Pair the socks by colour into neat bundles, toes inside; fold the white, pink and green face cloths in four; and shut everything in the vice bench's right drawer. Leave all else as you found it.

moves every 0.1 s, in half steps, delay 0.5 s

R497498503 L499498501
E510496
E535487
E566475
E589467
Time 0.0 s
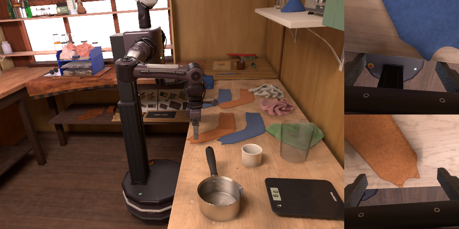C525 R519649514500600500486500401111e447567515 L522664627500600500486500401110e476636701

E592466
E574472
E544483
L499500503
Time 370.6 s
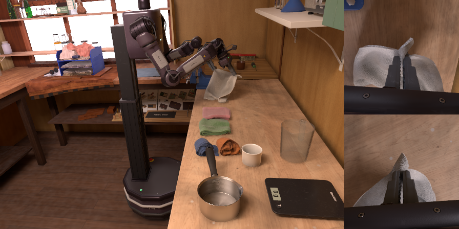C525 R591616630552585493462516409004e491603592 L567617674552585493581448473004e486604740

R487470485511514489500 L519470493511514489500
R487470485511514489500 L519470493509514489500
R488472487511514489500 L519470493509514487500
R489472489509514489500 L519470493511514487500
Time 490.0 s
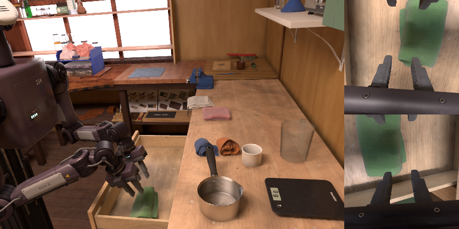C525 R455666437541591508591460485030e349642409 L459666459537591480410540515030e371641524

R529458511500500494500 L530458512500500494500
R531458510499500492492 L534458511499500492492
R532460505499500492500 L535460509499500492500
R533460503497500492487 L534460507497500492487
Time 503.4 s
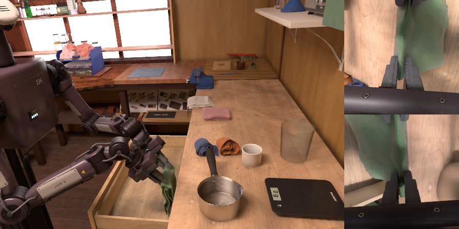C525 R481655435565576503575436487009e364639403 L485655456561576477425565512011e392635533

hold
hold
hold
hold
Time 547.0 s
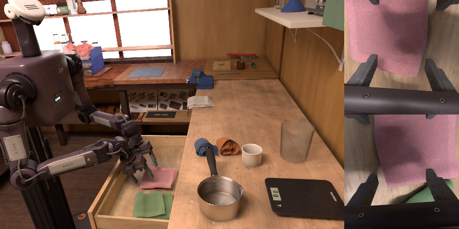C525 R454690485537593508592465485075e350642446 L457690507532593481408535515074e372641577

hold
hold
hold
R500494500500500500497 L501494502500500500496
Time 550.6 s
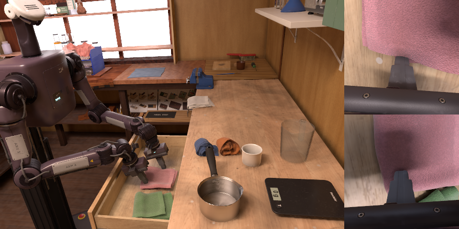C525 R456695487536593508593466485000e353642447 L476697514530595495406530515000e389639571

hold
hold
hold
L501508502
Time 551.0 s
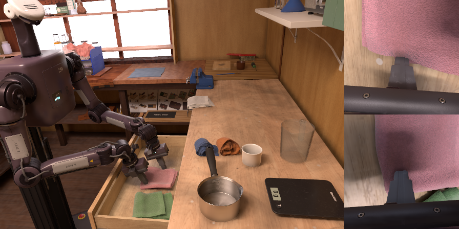C525 R456696487536593508593465485000e352642448 L477698514530595495406531515000e389638571

L504510501
L509510501
L511510500
L513510502500498500500
L513510502
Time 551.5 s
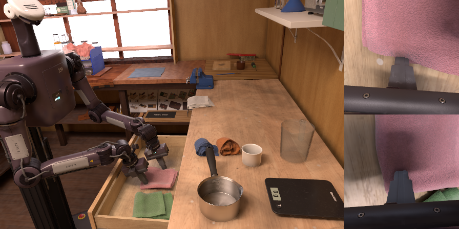C525 R456696487536593508593465485000e352642448 L477698513530595495406531515000e390638571

L513510502
L513510502
L511510502
L509510501
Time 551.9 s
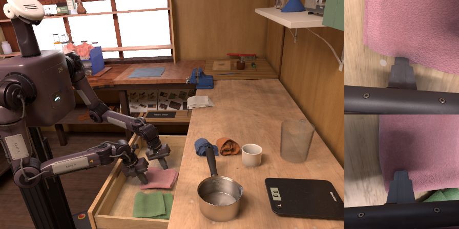C525 R456696487536593508593465485000e352642448 L479698513531595495406531515000e392638570

L505510502
hold
hold
hold
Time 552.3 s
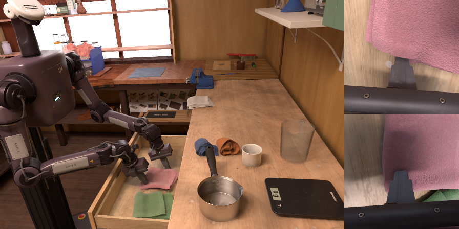C525 R456696487536593508593465485000e352642448 L482698512530595494406531515000e394637569

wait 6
L496510506
L492512507502500499500
L488512507504500501500
R497502499 L480512509
L478512510503500501500
L478512510
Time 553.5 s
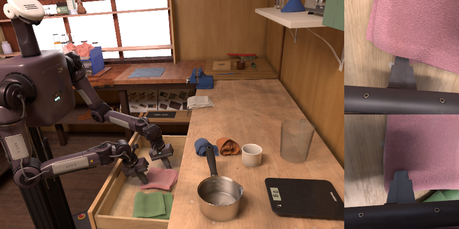C525 R456696487536593508593465485000e352642448 L483698512531595494406531515000e394637568

L478512510
L477512508
L479512508
L483512506
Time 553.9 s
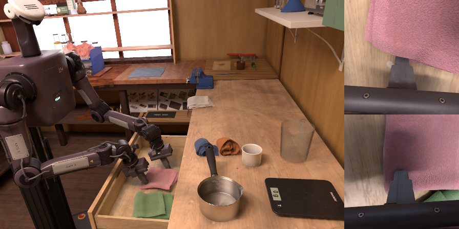C525 R456696487536593508593466485000e352642448 L481698513531595495406532515000e393637570

L488510507
L490506508
L493500509
L495496508
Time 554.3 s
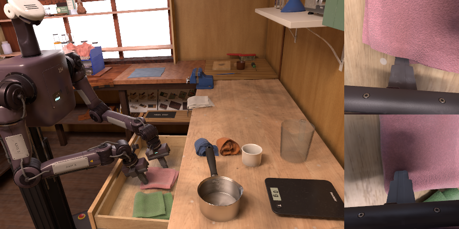C525 R456696487536593508593465485000e352642448 L478698514532595495406532515000e390638572

L496490508
L498486505
L499488503
L498490501
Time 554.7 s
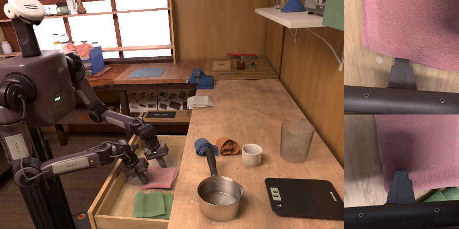C525 R456696487536593508593465485000e352642448 L477698514531595495406532515000e389638573

L498494501
hold
hold
L498502501
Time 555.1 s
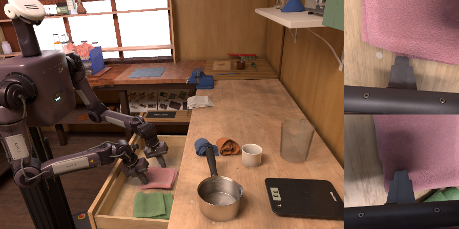C525 R456696487536593508593466485000e352642448 L476696516531595496406531515000e388639573

L500504500
L499506498
L499508498502500499500
L499510498
L502508499
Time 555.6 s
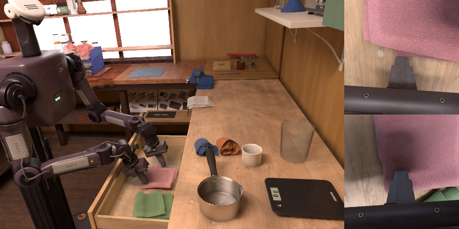C525 R456696487536593508593466485000e352642448 L476695516531595496406531515000e388639573

L500508500
L500510500
L499508498
L497508499
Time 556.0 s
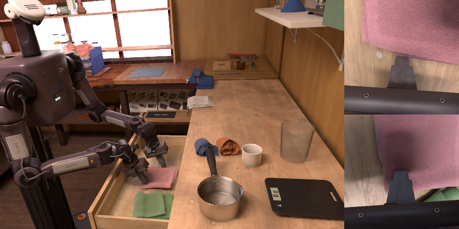C525 R456696487536593508593466485000e352642448 L476696516531595496406531516000e389638573

hold
hold
hold
hold
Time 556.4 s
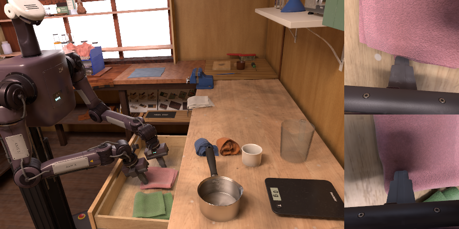C525 R456696487536593508593465485000e352642448 L477698516531595497406531516000e390638573

hold
L502508499
L506508498501498502500
L510508498
L512510498
L513510500
L513508500
L515510499
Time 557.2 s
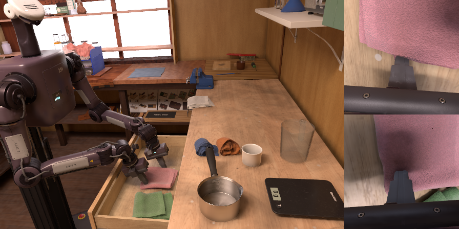C525 R456696487536593508593465485000e352642448 L477698516531595497406531515000e390638572

L515510499
L511510500
L507510502
L503510501
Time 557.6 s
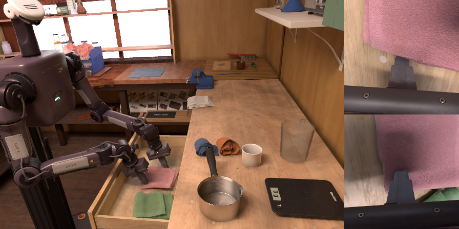C525 R456696487536593508593465485000e352642448 L480698515530595497406530515000e393637571

hold
hold
L503510501
L506510498
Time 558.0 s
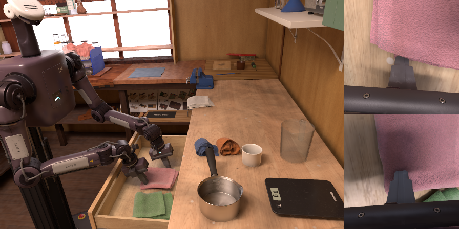C525 R456696487536593508593465485000e352642448 L483698514530595497406530515000e395637569

L508510497502500499500
L511510494
L509510495
L505510496
hold
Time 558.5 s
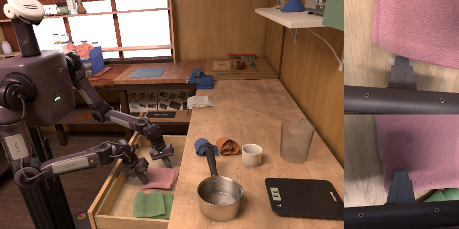C525 R456696487536593508593465485000e352642448 L484698514530595497406530515000e396636569

L500510500
L500510500
hold
hold
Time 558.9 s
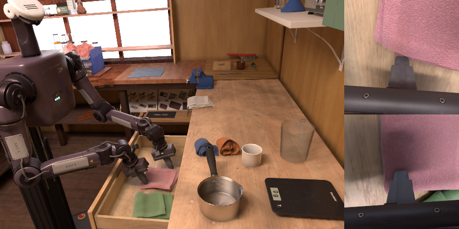C525 R456696487536593508593465485000e352642448 L486698513531595497406531515000e398636568

R499496498501500502500 L498504501499502498500
R499486498 L499496503
R502470499 L498478501496502495500
R504456499499500498510 L494458500493502492510
R512444498497500492500 L487444498490502491500
R518440498498500488519 L482438496489502487519e464512511
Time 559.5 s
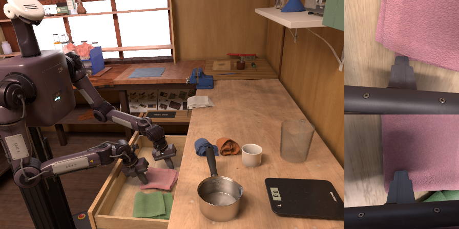C525 R456696487536593508593466485000e352642448 L486698513531595497406531515000e398636568

R524440495498500484500 L482436492490504484500
R528440496498500482523 L486436490490504484530
R534440494498500482500 L491434488489504483500
R536442493497500480513 L493436488491504480515
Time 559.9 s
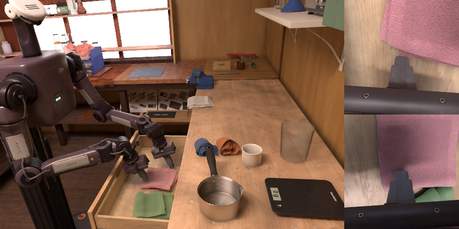C525 R457688486536593508593465485000e353642447 L486692513535594493408535515000e393637570

R538444493495500476500 L494434485490504478500
R540444494495500476513 L494434483491504476513
R538440494495500474500 L496434484493502475500
R535440496497500474510 L501436485495500474509
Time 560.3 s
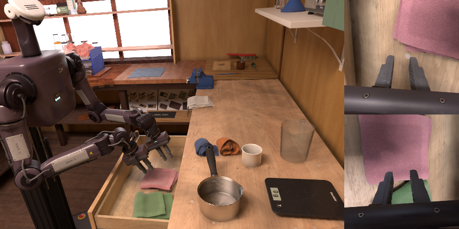C525 R462677486546588507588455486032e356641443 L483680511543589485412545515030e387639573

R530446495497500475500 L503444486495500476500
R525452497497498480500 L505452490497500480503
R516464498496500484500 L504466492496500484500
R508478499498500490500 L501480496498502490500
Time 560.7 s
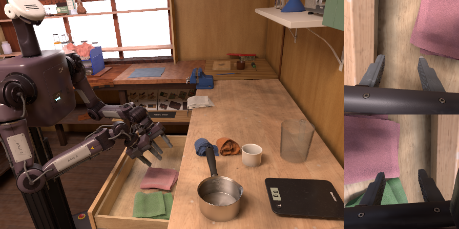C525 R472662484562578504578439487058e365638432 L481663508559577477423562513057e387637585

R504490499 L499490498
R500496500499500498503 L497496499499500498500
hold
L498500501
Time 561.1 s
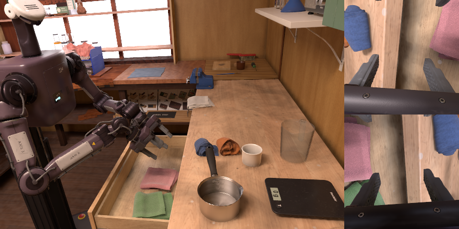C525 R479651483575567502566426489068e372633424 L483652505571566475434575511070e394631594

hold
hold
hold
B500502500
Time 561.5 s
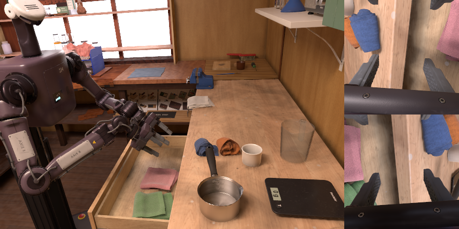C525 R480649483577564502564424490068e372633423 L483650505573563474437577511070e395630595

B500507500
B500513500
R498498505500500500500 B499520500
B499528500
B499535500
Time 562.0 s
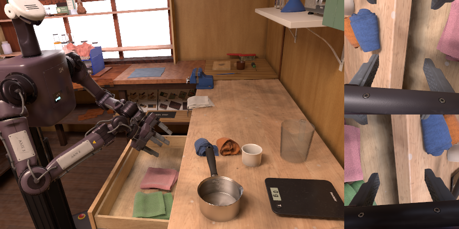C525 R480649483577564501564424490071e372632423 L483650505573563474437577511070e395630595

B498540500
B498545500
B498550500
B498554500
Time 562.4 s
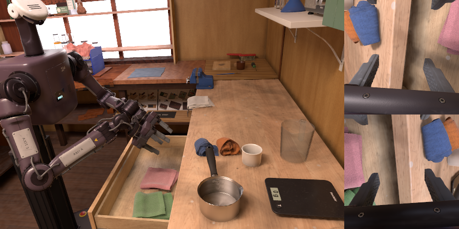C525 R480649489577564502564424490071e373632428 L483650511573563474437577511070e396630600

B498558500
B498562500
B498564500
B498566500
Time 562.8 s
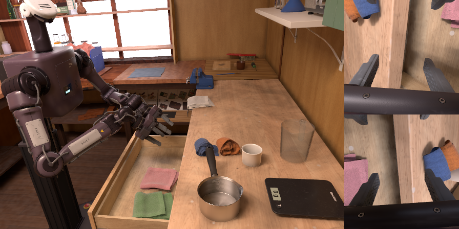C525 R482649511577564502564424490071e375633451 L486650533573563474437577511070e398630623

B497566501
B497566501
B498566500
B498565500
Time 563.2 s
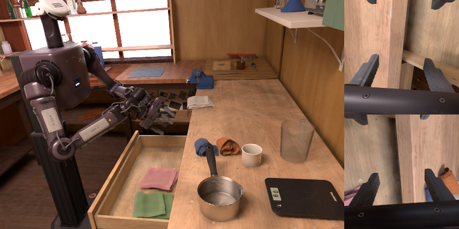C525 R485649538577564502564424490071e378633478 L489650560573563474437577511070e401630650

B498563500
B498559500
B498556500
B498552500
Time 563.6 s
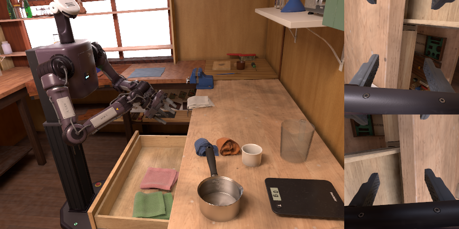C525 R488649568577564502564424490071e381632508 L492650590573563474437577510070e404630680

B498547500
B498542500
B499536500
B499530500
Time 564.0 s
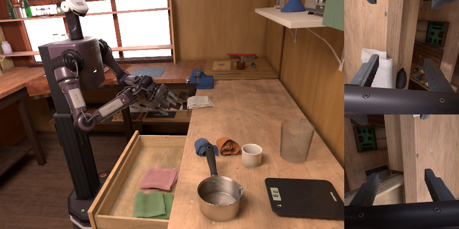C525 R491649592577564501564424490071e384632528 L494650614573563474437577510070e406630700

B499524500
B499517500
B500509500
hold
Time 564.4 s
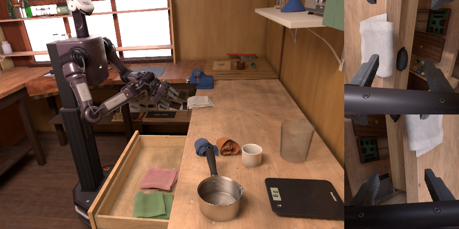C525 R493649614577564501564424490071e386632553 L496650636573563474437577510070e409630725

hold
hold
hold
hold
